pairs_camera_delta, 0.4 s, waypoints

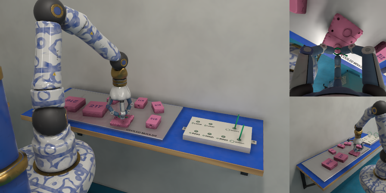R -104 87 1163, 0 92 39, 96 11 -25, 19, tips 0 -18 133, 15 8 133, -15 9 133. Base. Camera 584, 0 -92 -40

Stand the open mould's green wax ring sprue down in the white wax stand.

position x=+48 y=-27 z=-29 rotation rx=-3.5 ry=-10.9 rz=-9.9 grip=-15 thumb thumb_x=+0 thumb_y=+2 thumb_z=-1 index index_x=-1 index_y=-1 index_z=-2 middle middle_x=+3 middle_y=-2 middle_z=-1 | base forward=+0 left=+0 turn_left=+0.0
